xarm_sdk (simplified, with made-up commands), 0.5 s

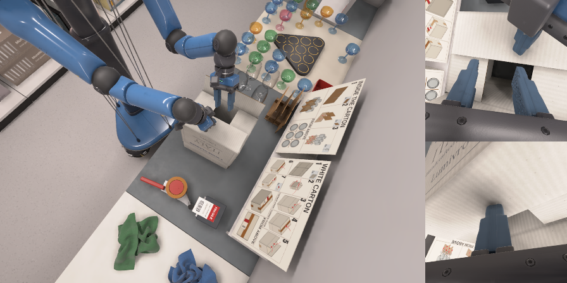R 657 119 347, 12 48 -87, -98 18 -4, 0. L 655 177 417, 45 -29 -84, -88 -30 -37, 46. Base. Camera 878 -148 1105, -19 26 -94, 66 75 7
right.set_servo_cartesian([656.9, 119.1, 347.1, -177.3, 29.9, -98.9])
right.set_gripper_position(0)
left.set_servo_cartesian([654.6, 176.7, 417.4, -156.4, -22.8, -80.6])
left.set_gripper_position(417)
base.move(0.0, 0.0, 0.0)

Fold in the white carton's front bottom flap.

right.set_servo_cartesian([656.9, 120.2, 335.3, -176.6, 28.6, -98.5])
right.set_gripper_position(3)
left.set_servo_cartesian([622.5, 241.0, 449.7, -143.6, -22.1, -98.3])
left.set_gripper_position(121)
base.move(0.1, -0.2, 0.0)
